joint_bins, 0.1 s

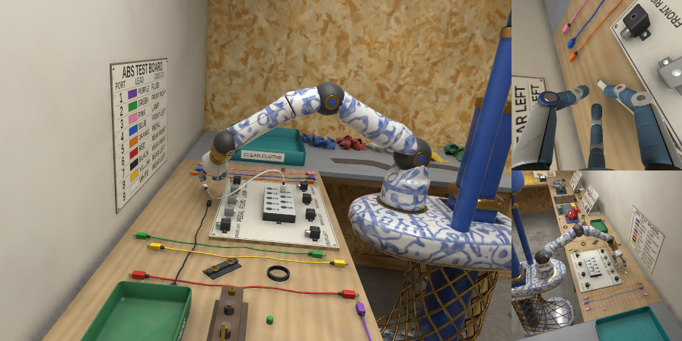R joints -12 56 -7 68 -53 55 -73, 713 -95 69, 28 -69 -66, -26 61 -75, 27, tips 0 -22 147, 18 10 146, -18 10 146. Torso joints 521. Base. Camera 524 1164 516, 2 -95 -31, -100 -5 8

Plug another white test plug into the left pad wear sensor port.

128 130 128 128 128 127 129 48 128 128 128 128 128 128 128 128 128 128 128 128 128
